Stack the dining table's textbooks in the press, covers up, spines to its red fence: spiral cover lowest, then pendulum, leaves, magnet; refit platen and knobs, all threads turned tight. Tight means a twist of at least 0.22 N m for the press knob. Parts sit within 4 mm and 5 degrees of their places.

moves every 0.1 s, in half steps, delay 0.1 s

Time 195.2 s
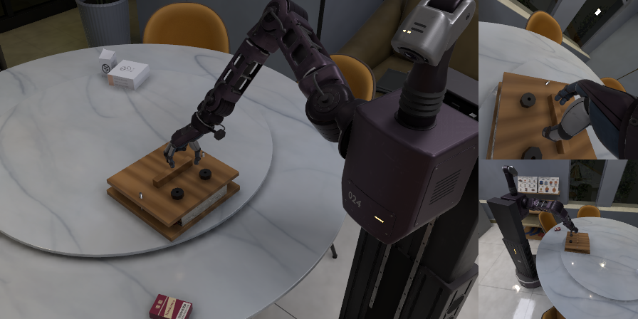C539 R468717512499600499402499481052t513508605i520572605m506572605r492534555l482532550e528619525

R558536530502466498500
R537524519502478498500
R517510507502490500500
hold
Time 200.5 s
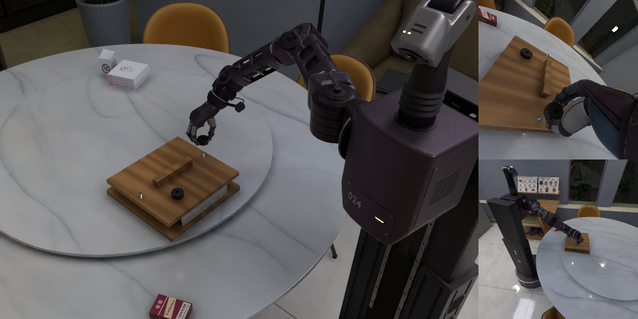C539 R476721544500600500408500461026t513520604i521559606m505558605r492536547l482535542e543637529

R500530496t504529489i497482494
R500530496
R500524496t503528490i497483494m499488495
R500516496
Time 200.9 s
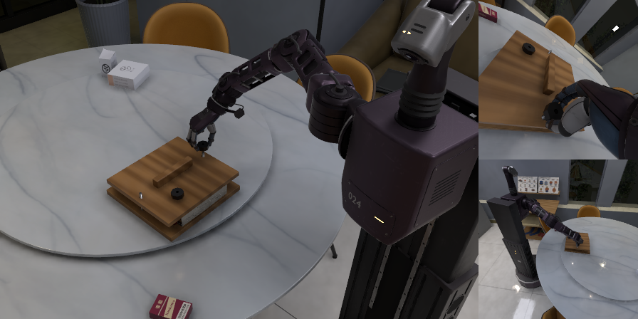C539 R476727544500600500408500461026t513520604i521559606m506558605r492536547l482535542e541642529

R500510496
R500506498t504530488i497482494m500487495
R500502498t504532487i497481494m500486495
hold
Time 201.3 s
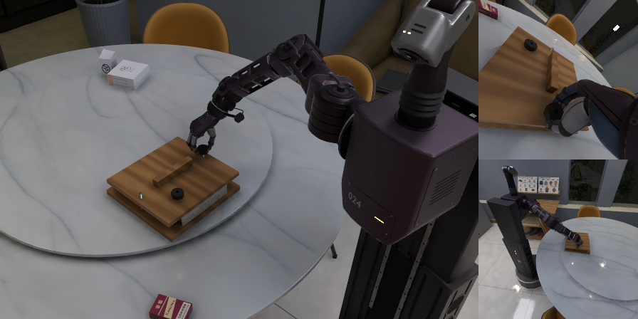C539 R476730544500600500408500461026t513520604i520559605m505557605r492536547l482535542e540645528

R500500496t504533487
Rt504532487m500486494
hold
hold
R500500496
